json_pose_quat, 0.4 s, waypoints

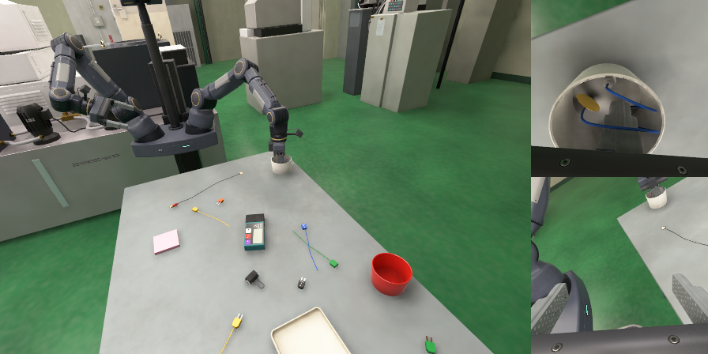R 386 -102 287, -7 89 -45, 94 -10 -33, 110. L 562 489 28, 9 -4 -100, 96 -26 10, 0. Base. Camera 1496 272 601, -83 13 -54, 21 98 -8
{"right": {"position": [0.386, -0.102, 0.287], "rotation": [0.446, -0.686, -0.504, -0.277], "gripper": 0.110}, "left": {"position": [0.562, 0.489, 0.028], "rotation": [0.042, 0.792, 0.608, 0.026], "gripper": 0.000}, "base": [0.000, 0.000, 0.000]}

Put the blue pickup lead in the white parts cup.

{"right": {"position": [0.387, -0.102, 0.287]}, "left": {"position": [0.561, 0.490, 0.029], "rotation": [0.042, 0.793, 0.607, 0.026], "gripper": 0.012}}
